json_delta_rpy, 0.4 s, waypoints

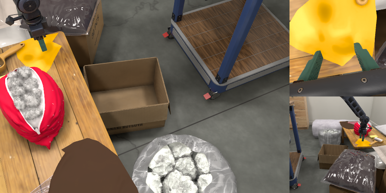R 1055 -60 473, 0 0 -100, 0 -100 0, 65. Camera 1063 896 1421, -26 -48 -84, -91 42 4

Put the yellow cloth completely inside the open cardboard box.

{"arm": {"position": {"x": 18.2, "y": 1.2, "z": -43.5}, "rotation": {"roll": 0.0, "pitch": -0.3, "yaw": 0.0}}}
